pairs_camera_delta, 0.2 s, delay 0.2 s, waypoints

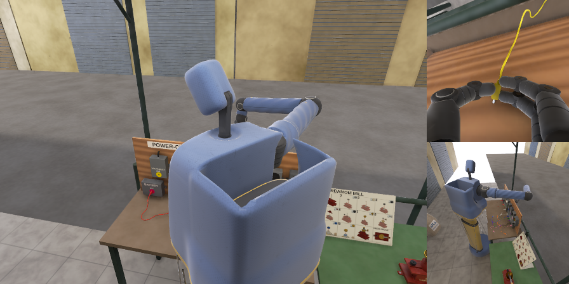R 107 90 1695, -30 95 -7, 85 23 -47, 5, tips 0 -16 158, 15 11 160, -15 12 160. Base. Camera 1197, -1 -89 -46

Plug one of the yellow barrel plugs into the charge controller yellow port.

position x=+24 y=-97 z=-56 rotation rx=-9.8 ry=+9.0 rz=+12.8 grip=-5 thumb thumb_x=+0 thumb_y=+8 thumb_z=-5 index index_x=+0 index_y=-8 index_z=-5 middle middle_x=+0 middle_y=-9 middle_z=-6 | base forward=+0 left=+0 turn_left=+0.0
